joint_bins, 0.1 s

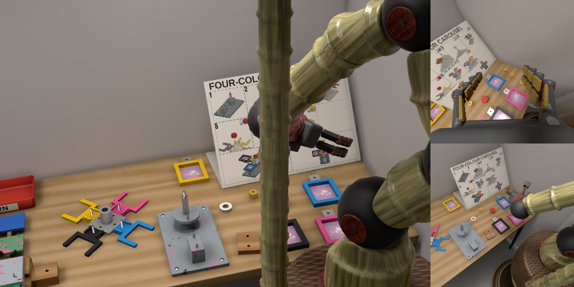R joints -36 -39 54 125 -72 59 -41, 397 -9 273, 58 -58 -57, -75 -65 -10, 100. Torso joints 263. Camera -799 341 1059, 84 -7 -54, -11 -99 -5

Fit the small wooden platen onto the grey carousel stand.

130 139 122 120 150 127 117 165 128
